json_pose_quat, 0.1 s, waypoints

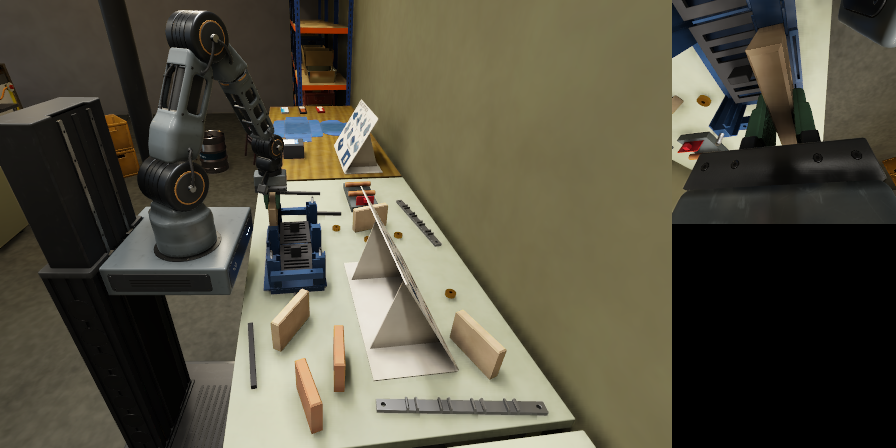R 234 257 158, 0 -1 -100, -99 -10 0, 22. Base. Camera 407 -754 682, 2 86 -51, 100 -2 2
{"arm": {"position": [0.234, 0.257, 0.158], "rotation": [0.002, 0.743, -0.669, 0.002], "gripper": 0.022}, "base": [0.000, 0.000, 0.000]}

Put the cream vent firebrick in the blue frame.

{"arm": {"position": [0.235, 0.257, 0.127], "rotation": [0.001, 0.745, -0.667, 0.001], "gripper": 0.000}, "base": [0.000, 0.000, -0.001]}
